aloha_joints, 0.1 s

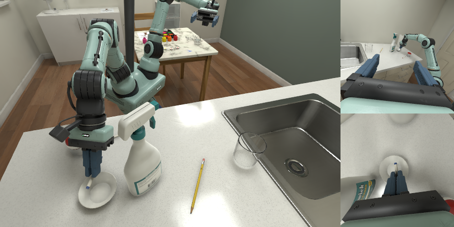R joints 18 14 -36 69 -6 51 -160, 287 -663 75, 17 -44 -88, -93 -36 0, 7. L joints -19 -12 -20 107 64 80 80, 279 91 282, 14 -99 -7, -99 -15 8, 94. Torso joints 244. Camera 579 -776 487, -36 66 -66, 87 48 1
[-0.330, -0.206, -0.355, 1.870, 1.120, 1.391, 1.391, 1.00, 0.306, 0.248, -0.633, 1.200, -0.101, 0.891, -2.789, 0.07, 0.244]

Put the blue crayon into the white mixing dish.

[-0.330, -0.206, -0.355, 1.869, 1.120, 1.391, 1.391, 1.00, 0.317, 0.256, -0.631, 1.198, -0.091, 0.883, -2.795, 0.00, 0.244]
